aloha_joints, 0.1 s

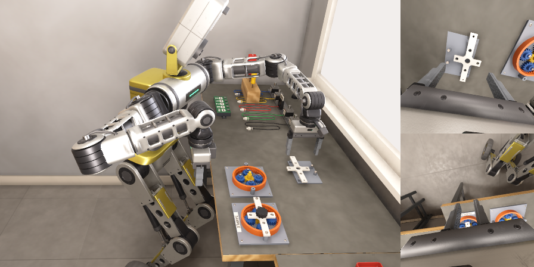R joints 121 83 -100 132 -73 103 19, 290 -310 161, 0 0 -100, -53 84 0, 30. L joints 102 20 -104 74 -77 84 -9, 524 93 97, 1 0 -100, -87 -49 -1, 96. Torso joints 322. Base. Camera 618 -1016 773, -36 78 -51, 90 44 4
[1.781, 0.351, -1.809, 1.293, -1.341, 1.467, -0.156, 0.87, 2.109, 1.450, -1.744, 2.312, -1.273, 1.793, 0.325, 0.27, 0.322, 0.000, 0.000, 0.000]

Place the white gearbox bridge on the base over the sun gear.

[1.782, 0.351, -1.809, 1.294, -1.341, 1.468, -0.155, 0.87, 2.109, 1.449, -1.744, 2.311, -1.273, 1.793, 0.326, 0.27, 0.322, 0.000, 0.000, 0.000]
